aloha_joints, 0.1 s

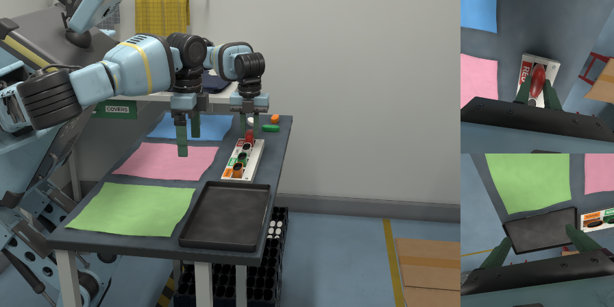R joints 148 48 -97 103 -72 97 -125, 505 -250 188, 0 0 -100, 0 100 0, 110. L joints 121 32 -83 87 87 -96 -35, 581 174 58, 0 0 -100, 100 1 0, 25. Torso joints 298. Base. Camera 811 -1400 642, -17 91 -38, 98 18 -2
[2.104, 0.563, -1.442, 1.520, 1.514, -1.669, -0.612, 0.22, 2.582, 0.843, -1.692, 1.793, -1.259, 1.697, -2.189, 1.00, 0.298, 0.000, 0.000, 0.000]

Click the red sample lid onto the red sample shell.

[2.103, 0.563, -1.442, 1.520, 1.513, -1.668, -0.612, 0.41, 2.582, 0.843, -1.693, 1.793, -1.259, 1.697, -2.189, 1.00, 0.298, 0.000, 0.000, 0.000]
